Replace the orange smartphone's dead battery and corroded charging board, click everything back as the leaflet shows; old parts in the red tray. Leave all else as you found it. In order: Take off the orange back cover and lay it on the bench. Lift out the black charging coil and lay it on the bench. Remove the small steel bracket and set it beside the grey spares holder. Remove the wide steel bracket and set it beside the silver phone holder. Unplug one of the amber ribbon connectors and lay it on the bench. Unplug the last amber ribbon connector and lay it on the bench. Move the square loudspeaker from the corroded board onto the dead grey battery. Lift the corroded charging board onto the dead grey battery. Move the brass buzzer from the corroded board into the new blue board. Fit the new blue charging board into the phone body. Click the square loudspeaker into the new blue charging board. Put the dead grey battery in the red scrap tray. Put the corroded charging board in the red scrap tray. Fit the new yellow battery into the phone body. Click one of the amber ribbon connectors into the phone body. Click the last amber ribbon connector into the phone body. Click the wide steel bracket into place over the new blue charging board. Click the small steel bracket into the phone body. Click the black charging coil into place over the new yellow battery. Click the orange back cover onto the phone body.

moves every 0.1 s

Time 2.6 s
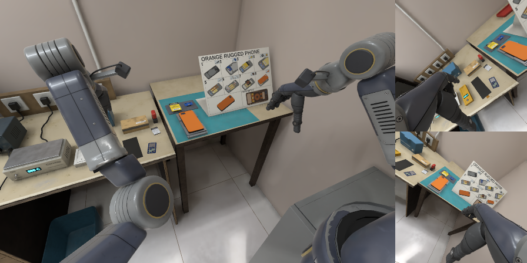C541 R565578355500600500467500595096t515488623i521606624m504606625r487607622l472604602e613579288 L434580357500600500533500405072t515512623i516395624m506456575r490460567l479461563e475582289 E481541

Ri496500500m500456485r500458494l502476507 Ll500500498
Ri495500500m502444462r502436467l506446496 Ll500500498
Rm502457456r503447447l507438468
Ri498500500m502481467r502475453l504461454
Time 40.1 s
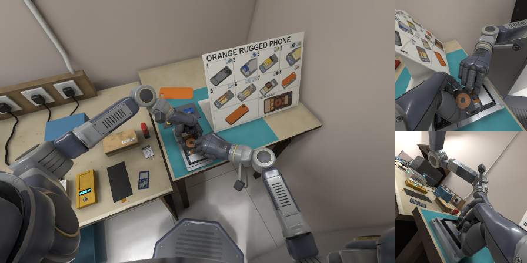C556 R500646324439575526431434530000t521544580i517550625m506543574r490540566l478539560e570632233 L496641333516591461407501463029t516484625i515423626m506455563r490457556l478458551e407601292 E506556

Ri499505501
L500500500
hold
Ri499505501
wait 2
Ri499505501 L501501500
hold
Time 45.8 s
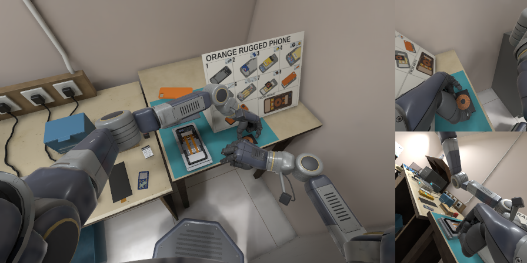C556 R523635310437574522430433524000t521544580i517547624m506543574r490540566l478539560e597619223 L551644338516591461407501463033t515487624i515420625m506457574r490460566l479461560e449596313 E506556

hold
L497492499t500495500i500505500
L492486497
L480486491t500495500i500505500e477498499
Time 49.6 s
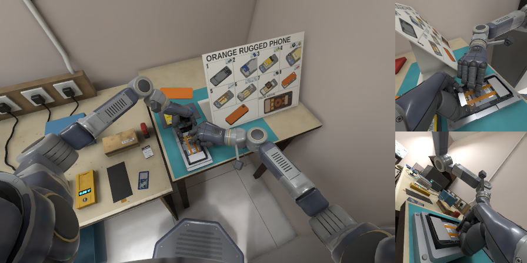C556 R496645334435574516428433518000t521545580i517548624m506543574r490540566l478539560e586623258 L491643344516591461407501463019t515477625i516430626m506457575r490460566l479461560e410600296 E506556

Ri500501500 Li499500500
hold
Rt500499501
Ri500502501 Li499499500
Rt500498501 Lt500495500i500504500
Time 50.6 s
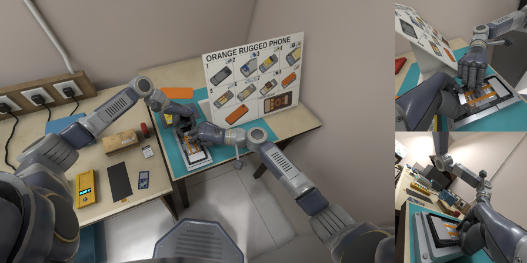C556 R496646334435575516428433518000t521545580i517549625m506543574r490540566l478539560e586623259 L491643344517591461407501463014t516474625i515432626m506457575r490460566l479461560e410600297 E506556

Lt500490497i501511497m500500497r500500497l500500497
Ri500499499 Lt501487497i502513497l501500497
Ri500498499 Lt500487497m500500497r500500497
Rt499497502 Lm500500497r500500497l501499498
Lm500500497l501500498
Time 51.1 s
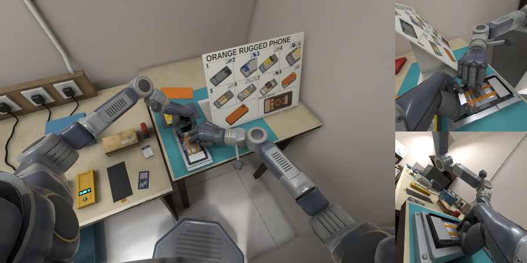C556 R496646334435575516427434518000t521545580i517549625m506543574r490540566l478539560e587623259 L491643344517591461407501463014t516474625i516432626m506457571r490460563l479461557e410600297 E506556

Rt499496502i500497499 Lm500500497r500500497l500500498
Lm500500497r500500497l500500498
Ri500496499
Lm500500497r500499497l500499498
Lt501482495i502518495m500500497
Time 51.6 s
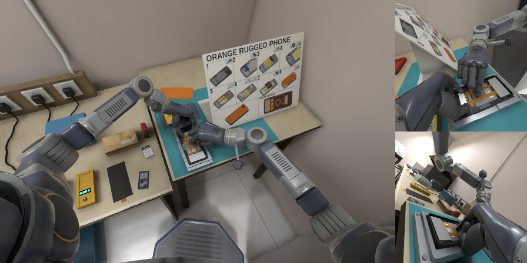C556 R496645334435575516427434518000t521544580i517548625m506543574r490540566l478539560e587623259 L491643344517591461407501463014t516474625i516432626m507457566r491460559l479460553e410600297 E506556

Ri500498499 L500501499t502474492i504526491
Rt500497502 L500500499t502473491i504527490m500499498r499499499l500499499
L500499499
Rt500497502 L500498498500501500500r499499499l500499499
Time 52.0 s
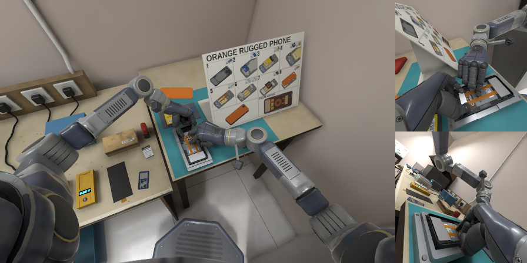C556 R496645334435575516427434518000t521544580i517547624m506543574r490540566l478539560e587623258 L491643344516591461407501462014t517473625i517432626m507456564r490458557l478459552e410600297 E506556

Ri500499500 L500497498
L500496498
Ri499500500 L500495499t501475492i502525491m500499499r500499499
Lt501483495i500518494l500500499
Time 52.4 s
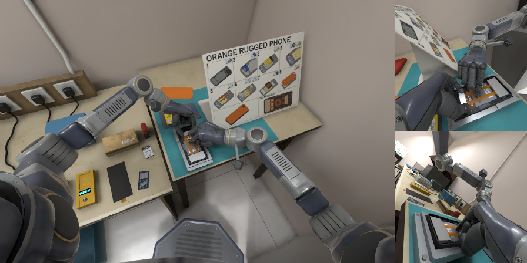C556 R496645334435575516427434518000t521544580i517547624m506543574r490540566l478539560e587623259 L491642344516591461407501463014t515473625i517432626m507455563r490458556l478458551e410599297 E506556

L501498500t501488496i500513496
Ri500499500 L501498500
L500497499t501487497
hold
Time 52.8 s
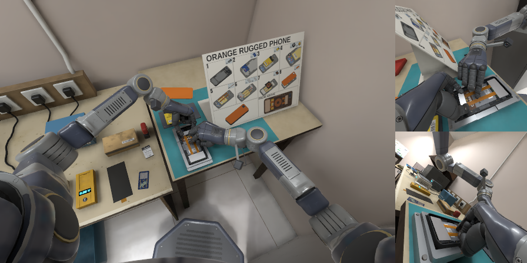C556 R496645334435575516427434518000t521544580i517548625m506543574r490540566l478539560e587623259 L491641344516591461407501463016t515474624i515433626m507455562r490457556l478458550e409599297 E506556

L500499500
hold
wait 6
Rt500497503
R500504499 L499498501t501488497i501511497
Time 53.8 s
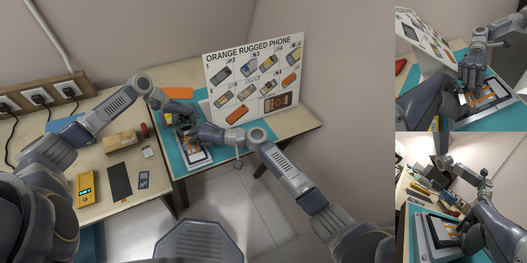C556 R496645334436575516427434518000t521544580i517548625m506543574r490540566l478539560e587623259 L491641344516591461407501463016t514474625i515433625m507455562r490457556l478458550e409599297 E506556

R500498499 L496493504t501490498i501510498
R501491497 L493490508500498500500t501491498i501509498l501500501
R503486492501502502500e504501491 L489491512500492500500i501508498m500501501r500500501
R506487485501504503500t500502498i500501500e500506477 L486495514500488500500t501492498i501507498m500501502e491496495
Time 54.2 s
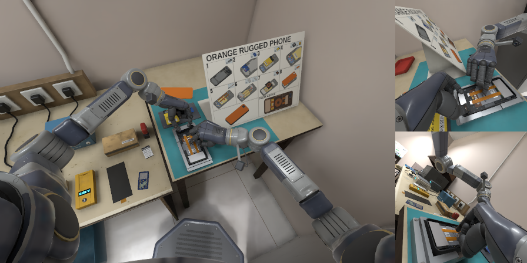C557 R496641332435574517428433519000t521541583i517547624m506543574r490540566l478539560e588623256 L487638348519591462410501456015t515474625i515433626m507455563r490457556l478458551e408597296 E506556

R509493477501505503500e489513460 L484498515500488500500r500500502l500501501
R510498473501506503500e489511454 L483499516500488500500t501493498m500500502l500501501
R511499473502507504500i500499500e501502457 L481499519501488500500i501507499l500501502
R512499471502508504500t500501499i500498500e517493461 L478500523501486500500m500500502r500501501
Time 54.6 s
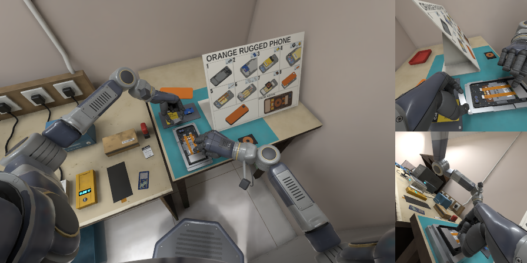C556 R500640323433570525434429523000t521544581i517548624m506543574r490540566l478539560e585627238 L481637356525591466418501442015t515474624i515432625m507455565r490457558l478459552e405597294 E506556

R512500470501508504500i500499500e525486466 L476501527500484500500l501500501
R509501476500505503500i500501500e520487475 L475500528500483500500
R505501484500503502500e511491485 L473499529500482500500r500500501
R502501492e504496494 L472500529500482500500
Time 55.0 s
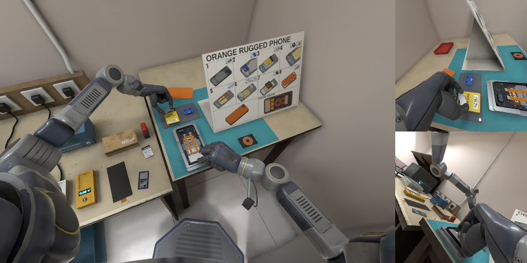C556 R504640313433567532440425529000t521544580i518546624m506543574r490540566l478539560e593622226 L468637370534590474439501421015t515474624i515432626m507456566r490458559l479459553e403595293 E506556

L474500527501483501500l500500501
Ri500502501 L478500523501483501500
L482503518500484500500
L486511515500489500500
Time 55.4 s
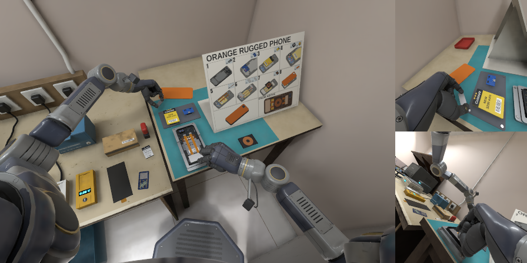C556 R504640313433567532440425529000t521544580i518547624m506543574r490540566l478539560e594621225 L459639381539590483459501409015t515474624i515432626m507456566r490458559l478459554e402595293 E506556

L489518512
L494519506
L499514501
L500508499
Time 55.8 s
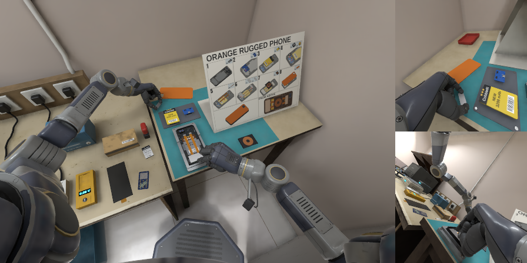C556 R504640313433567532440426529000t521544580i518548625m506543574r490540566l478539560e594621225 L457646383539591484461501408015t515474624i515432626m507456566r490458560l478459554e405597293 E506556

L500504499
L501502499
L501500499
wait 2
Lt500494499i500506498m500500501
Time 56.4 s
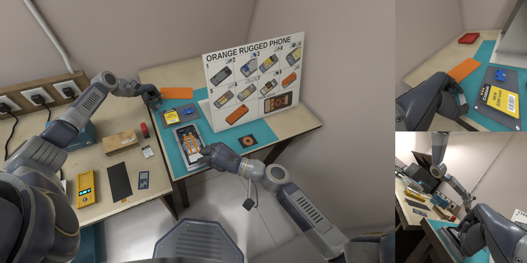C556 R504640313433567532440425528000t521544580i518548625m506543574r490540566l478539560e594621226 L456647384539591484461501408015t515474624i515432626m507456566r490458560l478459554e405598293 E506556

L501499499t500496500i500504499m500500502r500501502l501500501
L501498499t500501500i500500499m500501504r500500503l501502503
L501496499t500503500i500497500m500500503r500501506l500501503
L500493499r500501505e497495501
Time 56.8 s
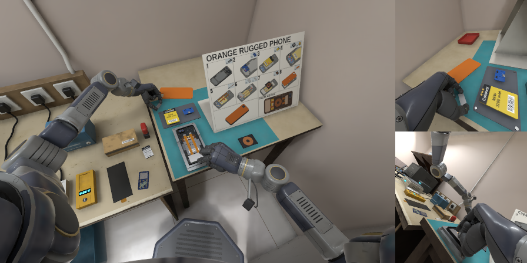C556 R504640313433567532440425529000t521544580i518548625m506543574r490540566l478539560e594621226 L457646383539591484461501408017t515476624i515431625m507456570r490459564l478461557e405598293 E506556

L500492499i500497500m500500502l500500502e497495501
L500495499500499500500m500500502e498497500
hold
Lm500500502l501500501
L500499499m500500502
hold
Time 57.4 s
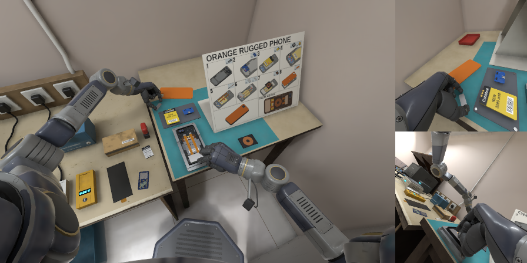C556 R504640313433567532440425528000t521544580i518548625m506543574r490540566l478539560e594621226 L457644383539591484461501408019t515477624i515429625m507456573r490460566l479461559e404596293 E506556

Lm500500502l500500501
hold
L500498499
hold
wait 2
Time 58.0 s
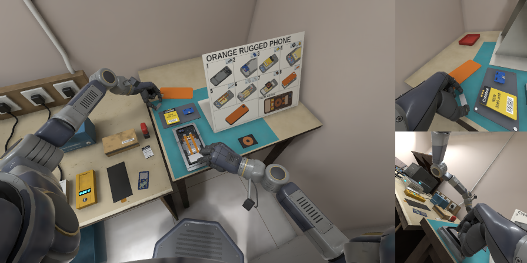C556 R504640313433567532440425529000t521544580i518548625m506543574r490540566l478539560e594621226 L456644383539591484461501408019t515477624i515429625m507456574r490460566l479461560e403596293 E506556

L503492496t500507500i500494500
L506485491500501500500
L511486483500505500500
L518491474500510500500
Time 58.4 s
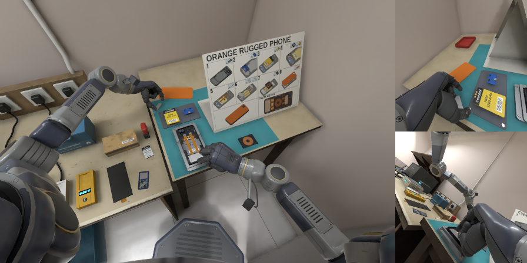C556 R504640313433567532440425528000t521544580i518548625m506543574r490540566l478539560e594621226 L460639378538591482457501410029t515483624i515423625m507456575r490460566l479461560e402595292 E506556

L525496465500514500500
L529499459500516500500e496506490
L531499456500516500500e497505491
R500499499 L532499455500516500500e499506492
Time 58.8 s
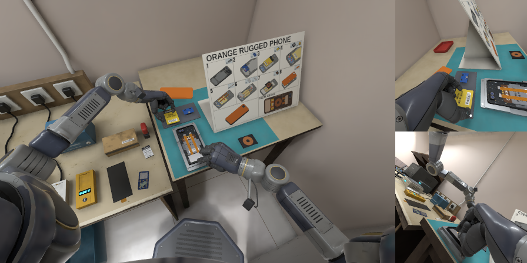C556 R504640313433567532440425528000t521544580i518548625m506543574r490540566l478539560e594621226 L473639360533591475437501422029t515484624i515423625m507456575r490460566l479461560e400598287 E506556

L532499455500516500500e501506494
L532500455499516499500e502506496
L532500456499516499500e503505499
L532499456500516500500
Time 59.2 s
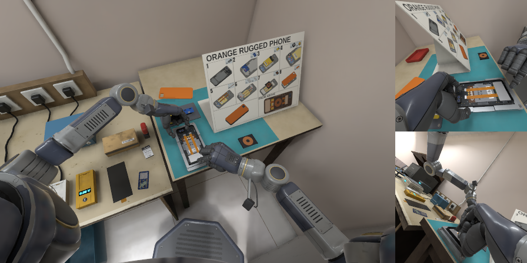C556 R504640313433567532440425528000t521544580i518548625m506543574r490540566l478539560e594621226 L486639341526591467420501440029t515484624i515423625m507456575r490460566l479461560e400601285 E506556

L532499455500516500500
L530499456499516500500
L525500464499514500500
L519500474500512500500e507499509
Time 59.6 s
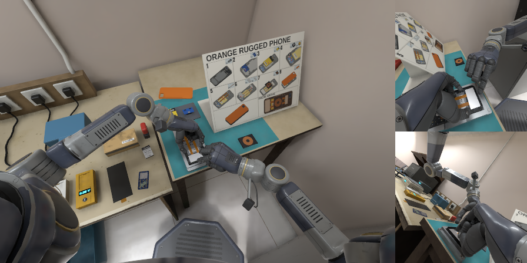C556 R504640313433567532440425528000t521544580i518548625m506543574r490540566l478539560e594621226 L498639324518591462409501459029t515484624i515423625m507456575r490460566l479461560e403603287 E506556

L513502482500507500500e504499506
L509503487
L505502492
L501500497
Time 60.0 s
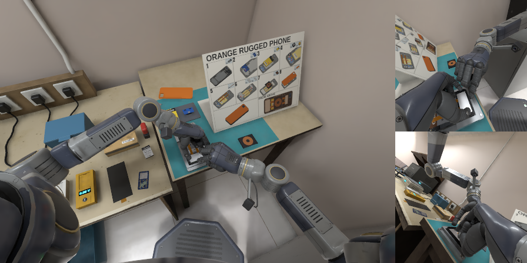C556 R504640313433567532440425528000t521544580i518548625m506543574r490540566l478539560e594621226 L501640319516591461407500463029t515484624i515423625m507456575r490460566l479461560e405603288 E506556

hold
hold
R500505499 L499504499
R500510498e500500501 L499508499
R499509499e503499503 L499507499
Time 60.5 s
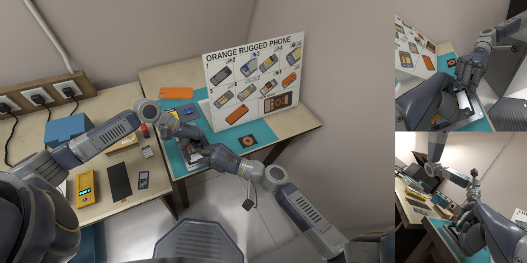C556 R504642313432567532440425528000t521544580i518548625m506543574r490540566l478539560e593621226 L501642319516591461407501463029t515484624i515423625m507456575r490460566l479461560e405604287 E506556

R500506500e503498504 L500504499
R500504501e503499504 L500503499
R499504501e503500505 L500502499
R499504502e502500506
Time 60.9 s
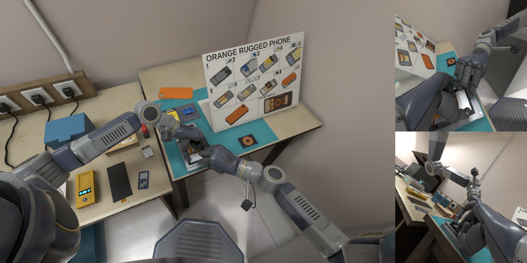C556 R504644313432567532440425528000t521544580i518548625m506543574r490540566l478539560e595621228 L501643319516591461407501463029t515484624i515423625m507456575r490460566l479461560e405605286 E506556

R499504503i499500500e502499506
Ri499501500
L499501500
hold
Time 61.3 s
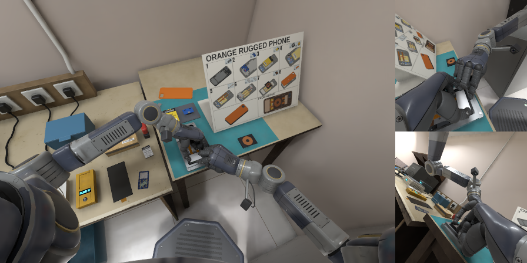C556 R503644314432566531440425528000t521544580i517546624m506543574r490540566l478539560e596621230 L501643319516591461407501463029t515484624i515423625m507456575r490460566l479461560e405605287 E506556

hold
hold
Ri499503501
hold
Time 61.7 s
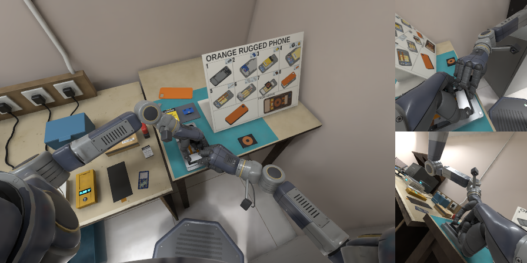C556 R503644314432566531440425528000t521544580i518546624m506543574r490540566l478539560e596621230 L501643319516591461407500463029t515483624i515423625m507456575r490460566l479461560e405605287 E506556

Ri499504501
Li499500500
Ri499504501 Lt500495500i500504500
L500501500
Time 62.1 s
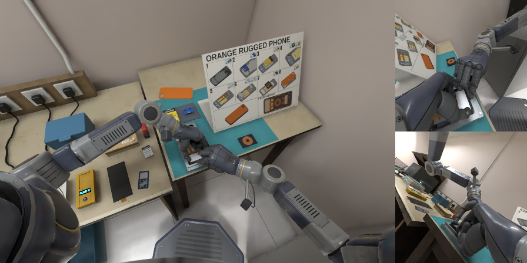C556 R503644314432566531440425528000t521544580i518546624m506543574r490540566l478539560e596621230 L501643319516591461407500463028t515483624i515423625m507456575r490460566l479461560e405605287 E506556

Ri499505502 Li500505500
L499502500t499495500i500505500
Li500505500
Ri499505501 Lt499499500i500501500
